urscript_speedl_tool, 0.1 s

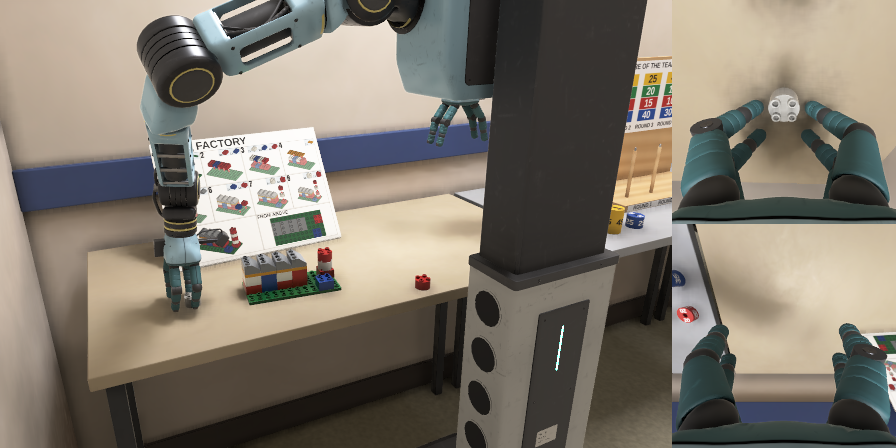R 293 253 1276, 0 100 0, -91 0 -42, 112, tips 19 -66 131, 19 66 131, -19 66 131, -19 -66 131. L -309 488 918, -8 100 -3, 43 0 -90, 42, tips 18 29 130, 19 -29 131, -19 -29 131, -19 28 131. Base. Camera 510, -1 35 94, 100 2 0

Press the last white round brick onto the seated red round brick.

speedl(in_tool([0.000, 0.000, 0.000, 0.00, 0.00, 0.00]), a=5) # right
rq_move(0) # right
set_thumb([0.000, 0.000, 0.000]) # right
set_index([0.000, 0.000, 0.000]) # right
set_middle([0.000, 0.000, 0.000]) # right
set_ring([0.000, 0.000, 0.000]) # right
speedl(in_tool([0.000, 0.000, 0.000, 0.00, 0.00, 0.00]), a=5) # left
rq_move(158) # left
set_thumb([0.000, 0.000, 0.000]) # left
set_index([0.000, 0.000, 0.000]) # left
set_middle([0.000, 0.000, 0.000]) # left
set_ring([0.000, 0.000, 0.000]) # left
set_base([0.000, 0.000, 0.00])
